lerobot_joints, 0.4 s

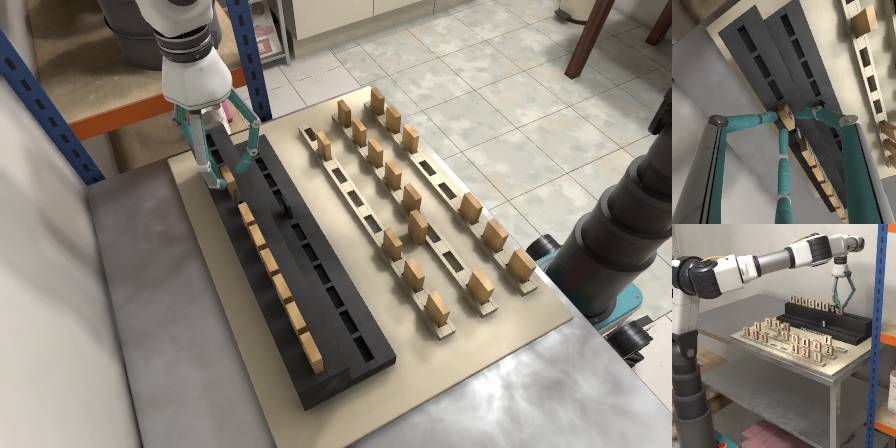R joints 106 36 -114 54 -72 80 73, 712 -282 964, 5 1 -100, -51 86 -2, 27, tips 0 -18 198, 22 12 199, -15 8 199. Torso joints 337. Base. Camera 749 209 1457, -23 -53 -81, -89 46 -5
{"j1.pos": 105.8, "j2.pos": 36.0, "j3.pos": -113.6, "j4.pos": 53.7, "j5.pos": -72.3, "j6.pos": 80.4, "j7.pos": 73.5, "grip.pos": 16, "thumb_x.pos": 0.0, "thumb_y.pos": -18.1, "thumb_z.pos": 198.3, "index_x.pos": 22.0, "index_y.pos": 12.2, "index_z.pos": 199.4, "middle_x.pos": -15.2, "middle_y.pos": 7.9, "middle_z.pos": 199.1, "t1.pos": 337.3, "forward.pos": 0.0, "left.pos": 0.0, "turn_left.pos": 0.0}

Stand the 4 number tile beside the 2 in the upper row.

{"j1.pos": 113.7, "j2.pos": 45.9, "j3.pos": -116.5, "j4.pos": 71.0, "j5.pos": -73.4, "j6.pos": 81.1, "j7.pos": 80.4, "grip.pos": 19, "thumb_x.pos": 0.0, "thumb_y.pos": -23.1, "thumb_z.pos": 199.3, "index_x.pos": 20.3, "index_y.pos": 11.2, "index_z.pos": 199.2, "middle_x.pos": -20.2, "middle_y.pos": 11.3, "middle_z.pos": 199.1, "t1.pos": 335.5, "forward.pos": 0.1, "left.pos": 0.0, "turn_left.pos": 0.0}
